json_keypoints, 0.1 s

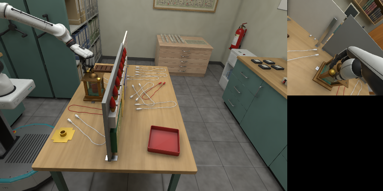R 645 114 193, 1 -9 -100, 100 -2 1, 1, tips 1 50 178, 40 82 179, 9 63 100, -14 58 89, -31 57 79. Base. Camera 994 -990 753, 5 82 -57, 100 -2 6
{"arm": {"points": [643.4, 125.0, 312.6, 634.0, 113.9, 193.0, 655.3, 113.6, 193.2], "thumb": [1.3, 49.9, 177.7], "index": [40.4, 82.3, 178.5], "middle": [8.6, 62.7, 99.6], "ring": [-13.9, 58.2, 88.8], "little": [-30.6, 57.3, 79.4]}, "base": [0.0, 0.0, 0.000]}

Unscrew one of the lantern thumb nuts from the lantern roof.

{"arm": {"points": [643.3, 125.1, 312.5, 627.7, 114.1, 192.9, 661.5, 113.6, 193.3], "thumb": [15.2, 40.7, 177.3], "index": [27.0, 91.1, 178.6], "middle": [8.6, 62.7, 99.7], "ring": [-14.0, 58.3, 88.6], "little": [-30.2, 57.3, 79.3]}, "base": [0.1, 0.1, 0.000]}
